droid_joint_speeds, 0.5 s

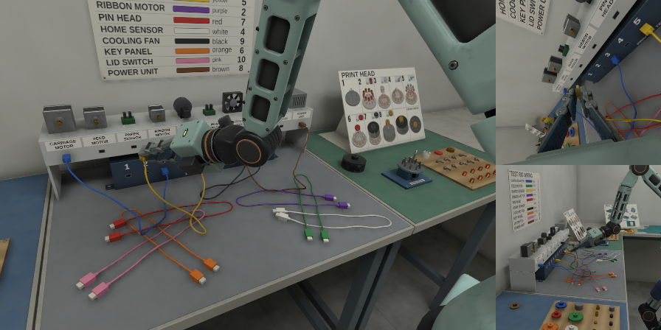R joints 5 42 -2 124 -31 -57 65, 657 42 958, 87 32 -37, -9 -63 -77, 11. Torso joints 371. Base. Camera 86 258 1263, 66 -58 -49, -63 -77 6

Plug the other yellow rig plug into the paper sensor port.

[0.40, 0.44, 0.19, -0.33, -0.58, -0.56, 0.74, 1.00, 0.001, 0.000, 0.000, 0.000]
